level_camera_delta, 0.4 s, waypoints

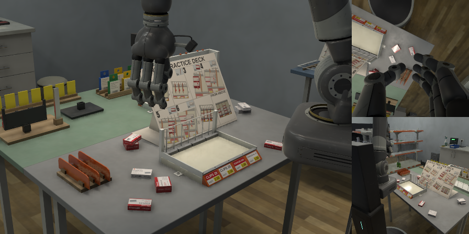R -41 351 1007, 0 100 0, -41 0 -91, 18, tips 0 -24 176, 30 17 178, 0 17 178, -30 17 178. Base. Camera 680, 1 37 93, 100 -3 0

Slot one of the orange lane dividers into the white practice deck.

R499501500500500500494t500505500i500501500m500501500r500501500
